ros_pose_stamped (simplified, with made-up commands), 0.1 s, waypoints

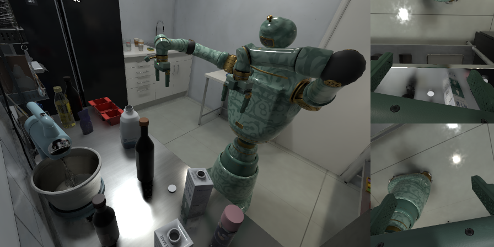R 477 -387 280, -2 6 -100, 3 -100 -6, 110. L 344 56 326, 0 0 -100, 0 100 0, 110. Base. Camera 922 499 655, -50 -67 -56, -84 53 11
right_pose: {position: {x: 0.4766, y: -0.3871, z: 0.2801}, orientation: {x: -0.999, y: -0.015, z: 0.010, w: 0.031}}
right_gripper: {position: 0.1100}
left_pose: {position: {x: 0.3442, y: 0.0559, z: 0.3262}, orientation: {x: 0.000, y: -1.000, z: 0.000, w: 0.001}}
left_gripper: {position: 0.1100}
base: {forward: 0.0000, left: 0.0000, turn_left: 0.000}

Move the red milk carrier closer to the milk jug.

right_pose: {position: {x: 0.4801, y: -0.3944, z: 0.2834}, orientation: {x: -1.000, y: -0.010, z: 0.003, w: 0.015}}
left_pose: {position: {x: 0.3443, y: 0.0557, z: 0.3255}, orientation: {x: 0.000, y: -1.000, z: -0.001, w: 0.000}}
